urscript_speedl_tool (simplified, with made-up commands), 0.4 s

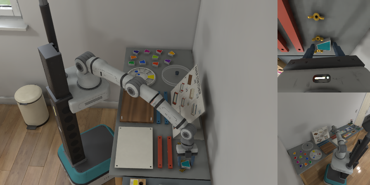R 279 1391 873, 2 97 -26, 100 0 7, 62. Base. Camera 1414, 1 69 72, 100 -1 0

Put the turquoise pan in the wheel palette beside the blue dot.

speedl(in_tool([0.000, 0.000, 0.001, 0.00, 0.00, 0.00]), a=5)
rq_move(159)
set_base([0.000, 0.000, 0.000])
